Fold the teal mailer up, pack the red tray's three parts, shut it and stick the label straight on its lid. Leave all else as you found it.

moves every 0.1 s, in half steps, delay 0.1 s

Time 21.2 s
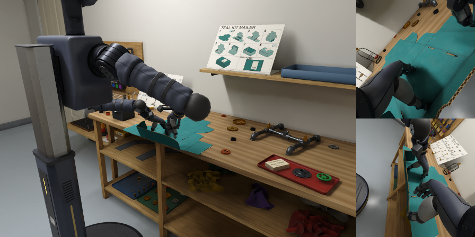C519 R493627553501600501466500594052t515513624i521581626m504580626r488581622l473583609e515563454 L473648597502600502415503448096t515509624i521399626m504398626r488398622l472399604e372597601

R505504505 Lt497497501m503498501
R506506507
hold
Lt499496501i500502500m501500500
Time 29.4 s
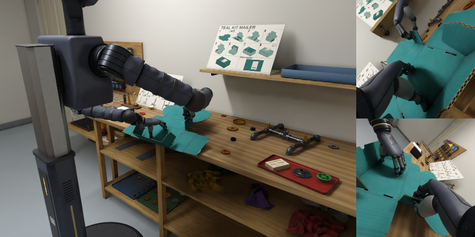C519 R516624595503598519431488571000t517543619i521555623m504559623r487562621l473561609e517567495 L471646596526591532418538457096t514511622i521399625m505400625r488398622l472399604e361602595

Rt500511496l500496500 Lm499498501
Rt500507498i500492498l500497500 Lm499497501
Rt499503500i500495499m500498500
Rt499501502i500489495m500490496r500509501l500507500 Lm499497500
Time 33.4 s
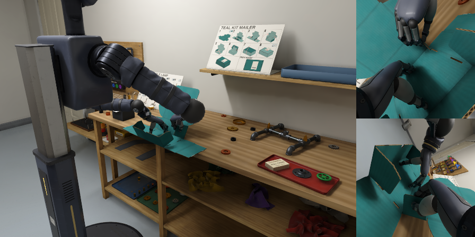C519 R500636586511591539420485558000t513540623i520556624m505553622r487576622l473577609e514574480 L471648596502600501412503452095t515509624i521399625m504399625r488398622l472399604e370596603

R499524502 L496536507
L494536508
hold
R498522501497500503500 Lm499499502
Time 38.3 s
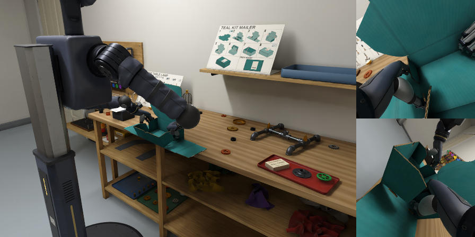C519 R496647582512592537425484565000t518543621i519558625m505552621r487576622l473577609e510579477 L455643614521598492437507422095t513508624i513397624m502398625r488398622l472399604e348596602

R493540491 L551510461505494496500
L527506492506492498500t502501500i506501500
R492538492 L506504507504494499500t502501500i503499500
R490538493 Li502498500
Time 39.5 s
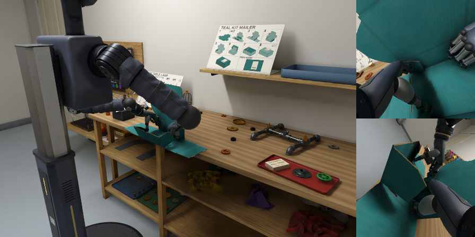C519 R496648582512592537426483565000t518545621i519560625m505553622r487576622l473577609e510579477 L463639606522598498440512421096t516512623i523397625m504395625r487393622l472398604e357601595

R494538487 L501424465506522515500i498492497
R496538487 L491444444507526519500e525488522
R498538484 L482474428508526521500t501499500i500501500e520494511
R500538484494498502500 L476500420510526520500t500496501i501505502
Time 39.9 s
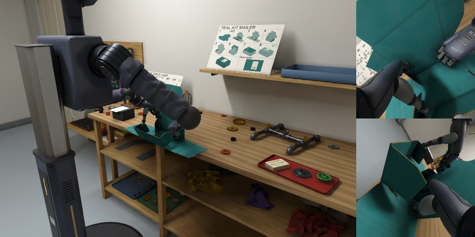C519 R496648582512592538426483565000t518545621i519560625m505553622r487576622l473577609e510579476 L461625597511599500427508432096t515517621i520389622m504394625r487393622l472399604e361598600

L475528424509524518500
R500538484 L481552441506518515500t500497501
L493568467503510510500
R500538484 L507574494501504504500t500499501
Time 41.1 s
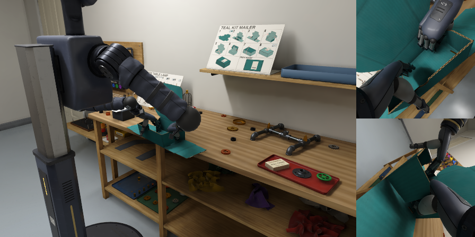C519 R497648581520586546426483565000t519547620i519561625m505554623r487576622l473577609e509580473 L459641594499600506416502445096t516514622i521394624m504394625r487393622l472398604e362599600

R492544486510496483500 L473492530504494491500t499497501
R494544487503496489500 L484480517507486481500
L495470504511482474500t500501500r498497499
L496468499513480472500r498497499
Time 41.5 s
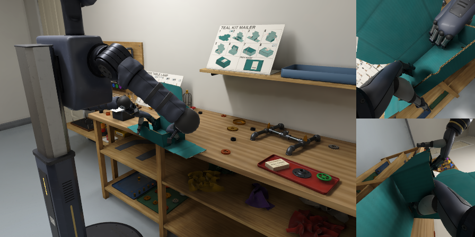C519 R497647581528581552425485564000t520547620i519561625m505555623r487576622l473577609e508580469 L454638598508599510420513441096t515510624i521394624m504394625r489395622l472398604e353597601

L498466499515478471500e475514470
L495470497515478471500
L484478502512480476500r500501500
L466490518511480480500
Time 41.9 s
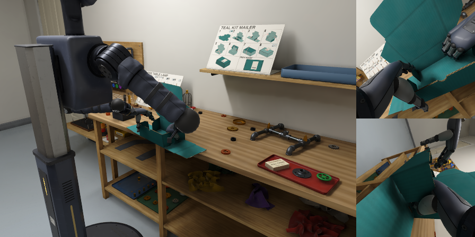C519 R497647581527581551425485564000t520547620i519561625m505555623r487576622l473577609e508580470 L452631598527593523435535432096t515512623i521394624m504394625r487392621l472398604e347600594

L444502536509480487500
L425514550508478492500e428474501
L414522557507478494500e425466506
L416526555507480494500e428466501
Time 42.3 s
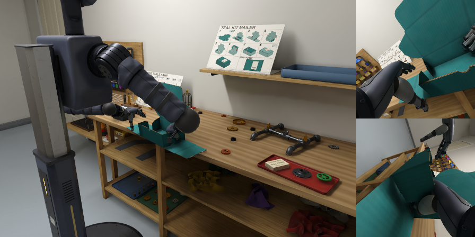C519 R497647581527581551424485564000t520547620i519561625m505555623r487576622l473577609e508580470 L441631605531589533449545427096t515512623i521394624m504394625r487393621l472398604e335598591

L423532542510480493500e442476491
L435540526517480493500e459488480
L448548506521482494500
L463558485527484492500
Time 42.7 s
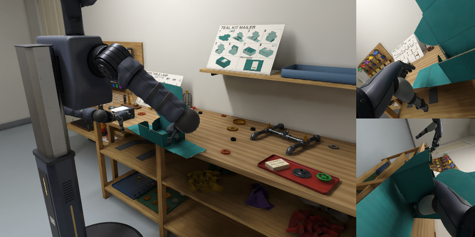C519 R497647581527581551424485564000t520547620i519561625m505555623r487576622l473577609e508580470 L422638614530583547464555425096t515512623i521394624m504394625r487393621l472398604e322592590

L473566470531484491500
L479570460533486493500
L485562461529488494500
L490550470524490495500
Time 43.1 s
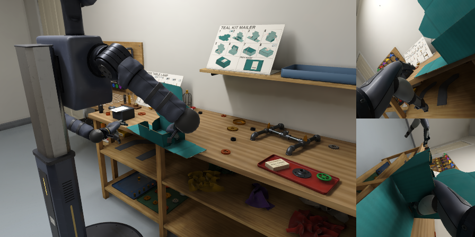C519 R497647581527581551425485564000t520547620i519561625m505555623r487576622l473577609e508580470 L415651607529568567475573436096t515512623i521394624m504394625r487393621l472398604e325599578

L495532483516494498500
hold
hold
hold
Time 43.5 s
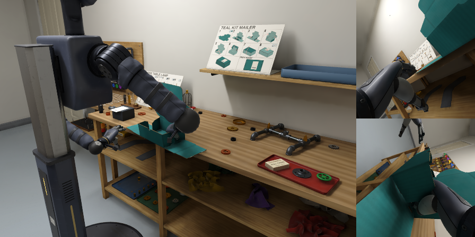C519 R497647581527581551424485564000t520547620i519561625m505555623r487576622l473577609e508580470 L414656604528560575479580443096t515512623i521394624m504394625r487393621l472398604e330603571

hold
L505504503
L505504505
L507504504
hold
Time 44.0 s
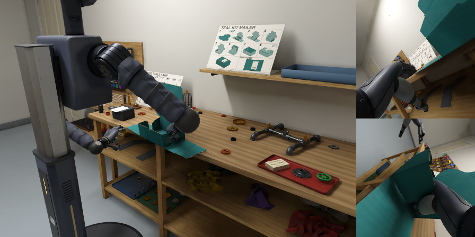C519 R497647581527581551425485564000t520547620i519561625m505555623r487576622l473577609e508580470 L414656604527561574479579443096t515512623i521394624m504394625r487393621l472398604e330603571

L505502503
hold
Lt500498501i500505501m500503500r500504500l500503502
L506512507502504499500t500490501i500509501m500511500r500512500l500505503
L511524511507512496500t500488501i500509501m500512500r500512500
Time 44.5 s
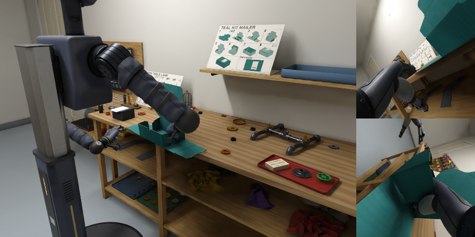C519 R497647581527581551424485564000t520547620i519561625m505555623r487576622l473577609e508580470 L414656604528561574479579443096t515511623i521397625m504395625r487396621l472400604e331603571

L519536517512520492500t500494501i500506500m500505500r500506500l500504502
L525546522516524491500i500504500m500504500r500503500l500502501
L533544528515522494500
L543532534511518495500t500501498
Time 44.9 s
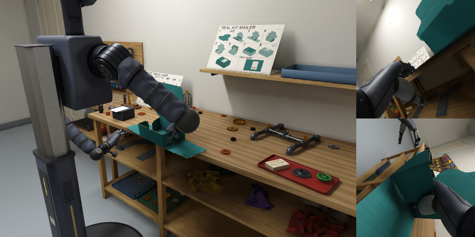C519 R497647581527581551425485564000t520547620i519561625m505555623r487576622l473577609e508580470 L418663608541551575476586455082t515502625i521406625m504405625r487406621l472405607e336604574

L545510533505510496500t500498499
L541490528502504499500t500498500i500501500
L529466523500502500500t500497500
L519448522502502499500
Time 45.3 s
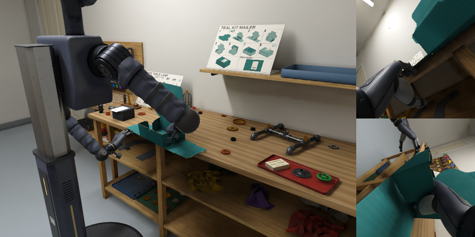C519 R497647581527581551425485564000t520547620i519561625m505555623r487576622l473577609e508580470 L427663614548547575475588460079t515501624i521407625m504407625r487406621l472405607e344606577

L525438514499504502500i500498500
L540436508493504506500e478484531
L552440494486504510500i500495500
R489546489501494496500 L559444480481506514500i501494499
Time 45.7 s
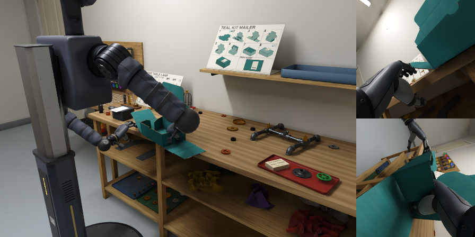C519 R498647580529581551425485565000t520547620i518562625m505554623r487576622l473577609e508580470 L432651616548550572472587459076t515499624i520411626m504407625r487406621l472405607e338603583

L556450470477508515500i501493499
L550456472476510517500i502493499
L536450482476512519500i502492499
L525436493478514519500i503491499
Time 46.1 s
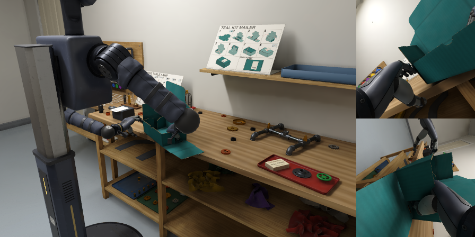C519 R499647580530580552425485565000t520547620i518562625m505554623r487576622l473577609e508580469 L441641609546566560461575447076t515499624i519410626m504407625r487406621l472405607e336601584

L516434500480518518500i504490499e479472543
R483550490 L515440500481522520500
L516456500479524522500i505490498
L516472498480526524500
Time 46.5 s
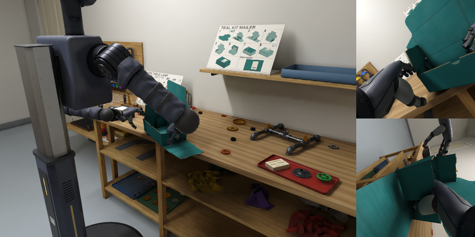C519 R498647581529580553425484564000t520547620i518562625m505554623r487576622l473577609e508580469 L443628607543579544445561443079t515499624i521403625m504407625r487406621l472405607e331596592

L513484496484528523500i502498499
L514488498486528525500i502500500
L513492501486528525500i502501500
L513494503488530524500i502502500
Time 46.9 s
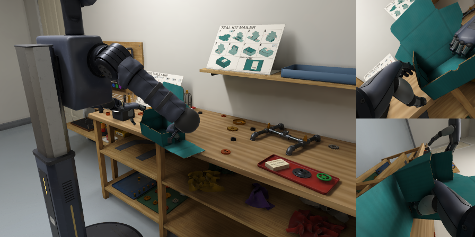C519 R497647581527581552424485563000t520547620i519562625m505554623r487576622l473577609e508580470 L444624606535590527426544449080t515499624i521402624m504407625r487406621l472405607e332589603

L511500503490532525500
L512500505493532527500i502502501
L514502506495532526500
L514504506495532526500i503502501
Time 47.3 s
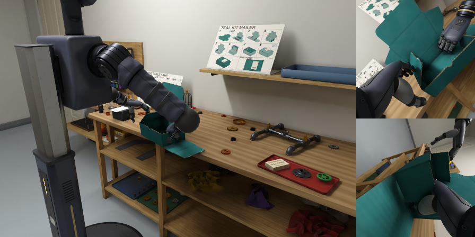C519 R497647581527581552424485563000t520547620i519562625m505555623r487576622l473577609e508580470 L445623607523596515410527465079t515499624i521405625m504407625r487406621l472405607e335580614

L514506506497530526500i503502501
L515506508501530525500e538462539
L515508510503532526500
L515508510503532526500
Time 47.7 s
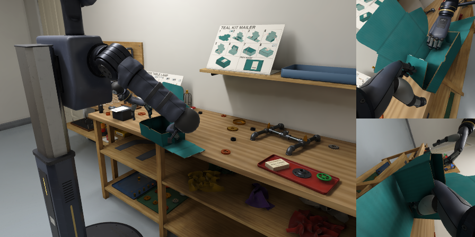C519 R497647581527581552424485563000t520547620i519562625m505555623r487576622l473577609e508580470 L447623608509599512401510486078t515499624i522406626m504407625r487406621l472405607e342572623

L517510510505532524500i501501500
L517512510508532521500
L515512510512532520500
L515514510514532519500i500499499
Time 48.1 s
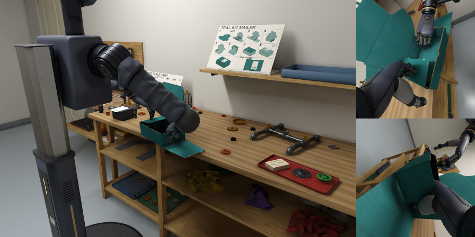C519 R497647581527581552424485563000t520547620i519562625m505555623r487576622l473577609e508580470 L449624610497599516401495510077t515499624i522408626m504407625r487406621l472405607e350567628

L518518512516532514500
L516520512517532510500
L516522514519532503500i500497500
L514524515518530499500i499497500
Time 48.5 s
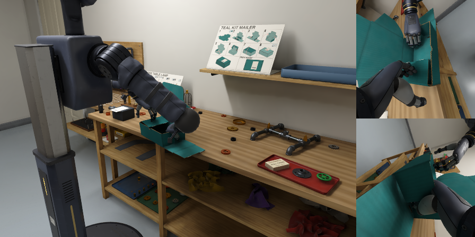C519 R497647581527581551424485563000t520547620i519562625m505555623r487576622l473577609e508580470 L451626611494596527405485529076t515499624i522409625m504407625r487406621l472405607e357565630

L514524515519530493500i499497500
L515526517520530488500
L514530519519528484500
L514532519514528482500
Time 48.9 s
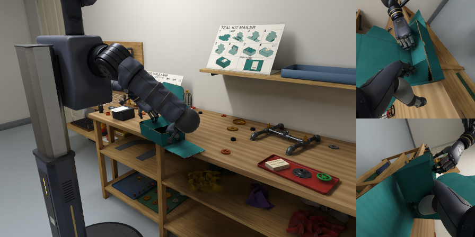C519 R497647581527581551424485563000t520547620i519562625m505555623r487576622l473577609e508580470 L455630614509590542415485550078t515499624i521405625m504407625r487406621l472405607e357565630

L514534521511530480500
L514538521511530478500i500501501
L516540520508528477500
L516540520506528478500i500502501
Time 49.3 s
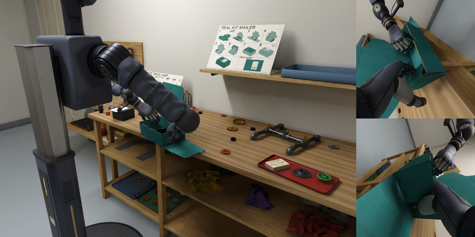C519 R497647581527581551424485563000t520547620i519562625m505555623r487576622l473577609e508580470 L458635617532584544426493567079t515499624i521404625m504407625r487406621l472405607e354565630

L514534521505524480500i500503500
L513526517504518484500
L510516512502510493500i500504500
hold
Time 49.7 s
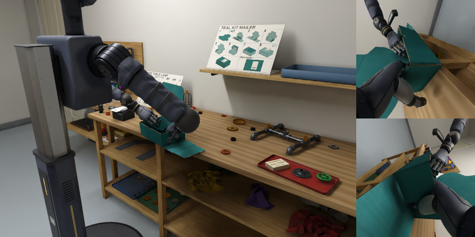C519 R497647581527581551424485563000t520547620i519562625m505555623r487576622l473577609e508580470 L461641620550577540437500577078t515499624i521405625m504407625r487406621l472405607e357561632

L503506503500500500500
L503506503
L503504503
Li501503501
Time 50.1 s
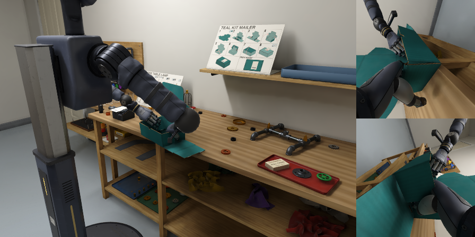C519 R497647581527581551424485563000t520547620i519562625m505555623r487576622l473577609e508580470 L461641620551576540437500578078t515499624i521406625m504407625r487406621l472405607e358560632

hold
hold
Le492514494
Le484526488
Li500503500e481534483
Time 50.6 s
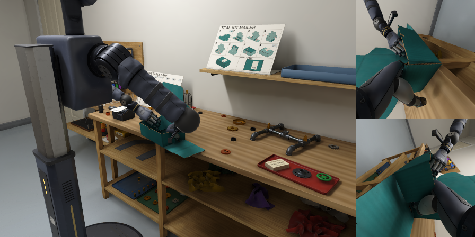C519 R497647581527581551424485563000t520547620i519562625m505555623r487576622l473577609e508580470 L461641620550576540437500578078t515499624i521407626m504407625r487406621l472405607e357561632

Le480536479
Le478540475
Li500502500e480544472
Le481546470
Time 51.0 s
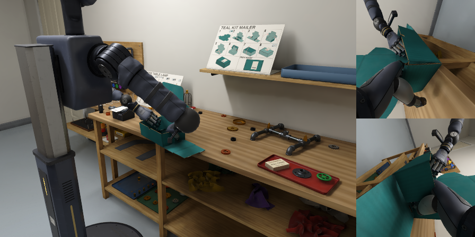C519 R497647581527581551424485563000t520547620i519562625m505555623r487576622l473577609e508580470 L461641620550576540437500578077t515499624i521407625m504407625r487406621l472405607e352569628

L505504503e482546466
Li500502500e485546463
Le490534472
L504504505i500501500
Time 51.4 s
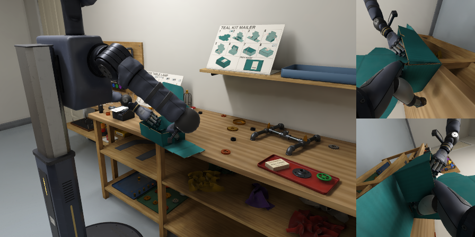C519 R497647581527581551424485563000t520547620i519562625m505555623r487576622l473577609e508580470 L461641620550576540437500578077t515499624i521407625m504407625r487406621l472405607e349578621

hold
hold
Li500502501
Lt501494500i500500501m500505500r500506500l500505502
Lt503479500m500512500r500514500l496504502
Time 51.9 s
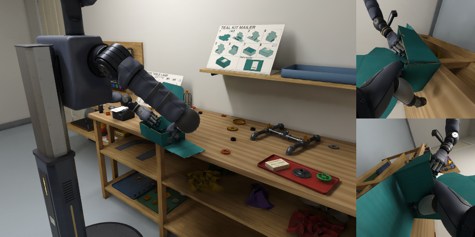C519 R497647581527581551424485563000t520547620i519562625m505555623r487576622l473577609e508580470 L461641620550576540437500578078t515499624i521406625m504407625r487407621l472405607e348580619

Lt502475502i500499500m499508503r497510502
Lt502478501i500512500m499515497r498515499
Lt502479499m499515497r499515498
Lt502486499m500514497r501515497
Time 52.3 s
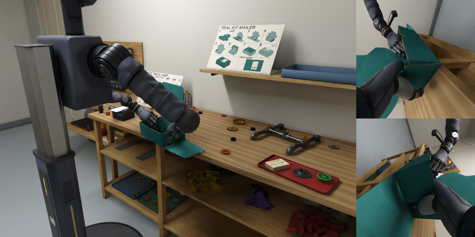C519 R497647581527581551424485563000t520547620i519562625m505555623r487576622l473577609e508580470 L461641620550576540437500578044t518474626i521412626m503418625r485423622l469409609e348580619

Lt501492499r502514496
Li500501501m500506499r502514495
Lt500498499m500507498r502514495
Lt499495498m500507497r501514494
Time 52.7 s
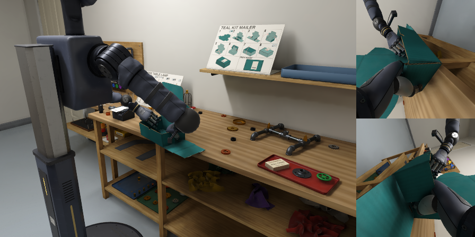C519 R497647581527581552424485563000t520547620i519562625m505555623r487576622l473577609e508580470 L461641620550576540437500578026t519464625i521417626m503429623r486435619l468409609e348580619

Lt499491497r501513494
Lt498489496m500503499r501513494
Lt498488495m500505499r502513494
Lt497494498i500495499m501498503r502503500l504502500
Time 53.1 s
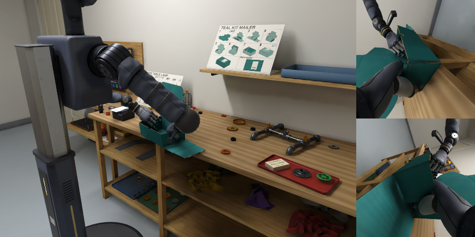C519 R497647581527581552424485563000t520547620i519562625m505555623r487576622l473577609e508580470 L461641620550577540437500578021t518462624i521418627m503434621r486438618l468409609e348580619

R493544490 L505500505500500500500t497505501i500498499m501493504r502493504l504505500
R493540490 L506500507l503505500
R492536488502498493500 L507502509498502501500i500502499l501505500
R492530488504498491500 L508506512498504501500i500504499l500505500
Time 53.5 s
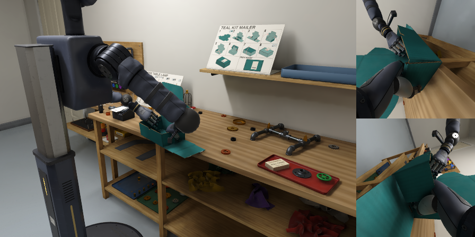C519 R497647581527581552424485563000t520547620i519561625m505555623r487576622l473577609e508580470 L461641621550576541438499578028t516465624i521415626m504428625r487433621l472414609e349580620

R493526490504500491500 L510506512500504500500i500504500l500505500
R493520491504500493500 L510504512500504500500t500501500i500505500l500505500
R493516491504498493500 L507504510498504499500i500505500l500505500
R494514493504498493500 L505502511495504497500i500505500l500505500
